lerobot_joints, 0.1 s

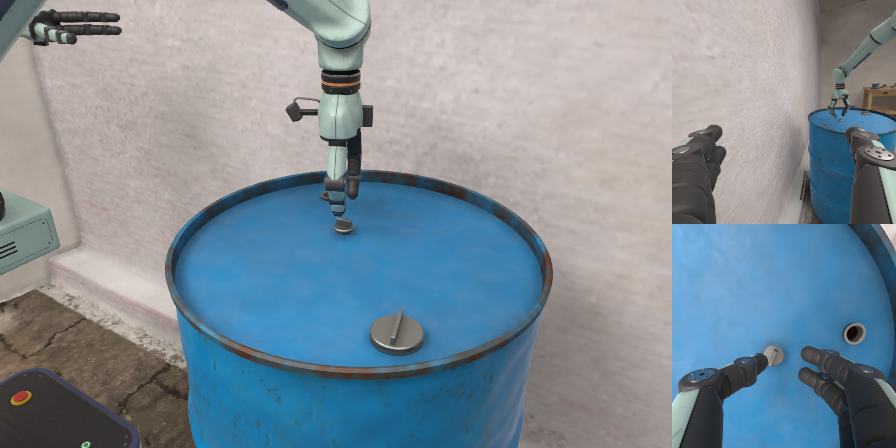R joints 23 26 -27 88 -19 63 -87, 460 -655 918, 1 0 -100, 91 42 1, 41, tips 0 -32 177, 15 31 178, -15 31 178. L joints 14 20 -1 126 64 78 -85, 559 95 1110, 39 -92 -7, -92 -39 -2, 152, tips 0 92 177, 15 -91 178, -15 -91 178. Torso joints 473. Camera -238 -1104 1306, 74 49 -47, 55 -84 -1
{"right_j1.pos": 23.2, "right_j2.pos": 25.8, "right_j3.pos": -27.3, "right_j4.pos": 87.9, "right_j5.pos": -19.3, "right_j6.pos": 63.2, "right_j7.pos": -87.3, "right_grip.pos": 27, "right_thumb_x.pos": 0.0, "right_thumb_y.pos": -32.4, "right_thumb_z.pos": 176.5, "right_index_x.pos": 15.2, "right_index_y.pos": 31.0, "right_index_z.pos": 178.1, "right_middle_x.pos": -15.2, "right_middle_y.pos": 30.5, "right_middle_z.pos": 178.3, "left_j1.pos": 13.6, "left_j2.pos": 20.4, "left_j3.pos": -1.0, "left_j4.pos": 126.2, "left_j5.pos": 63.7, "left_j6.pos": 78.1, "left_j7.pos": -85.5, "left_grip.pos": 100, "left_thumb_x.pos": 0.0, "left_thumb_y.pos": 92.1, "left_thumb_z.pos": 176.6, "left_index_x.pos": 15.2, "left_index_y.pos": -90.6, "left_index_z.pos": 178.0, "left_middle_x.pos": -15.2, "left_middle_y.pos": -90.6, "left_middle_z.pos": 178.0, "t1.pos": 473.2}

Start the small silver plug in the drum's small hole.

{"right_j1.pos": 24.6, "right_j2.pos": 25.9, "right_j3.pos": -27.2, "right_j4.pos": 88.1, "right_j5.pos": -18.8, "right_j6.pos": 62.5, "right_j7.pos": -88.6, "right_grip.pos": 27, "right_thumb_x.pos": 0.0, "right_thumb_y.pos": -32.6, "right_thumb_z.pos": 176.5, "right_index_x.pos": 15.2, "right_index_y.pos": 31.3, "right_index_z.pos": 178.0, "right_middle_x.pos": -15.2, "right_middle_y.pos": 30.9, "right_middle_z.pos": 178.2, "left_j1.pos": 13.6, "left_j2.pos": 20.4, "left_j3.pos": -1.0, "left_j4.pos": 126.2, "left_j5.pos": 63.7, "left_j6.pos": 78.1, "left_j7.pos": -85.5, "left_grip.pos": 100, "left_thumb_x.pos": 0.0, "left_thumb_y.pos": 92.1, "left_thumb_z.pos": 176.5, "left_index_x.pos": 15.2, "left_index_y.pos": -90.6, "left_index_z.pos": 178.0, "left_middle_x.pos": -15.2, "left_middle_y.pos": -90.6, "left_middle_z.pos": 178.0, "t1.pos": 473.2}
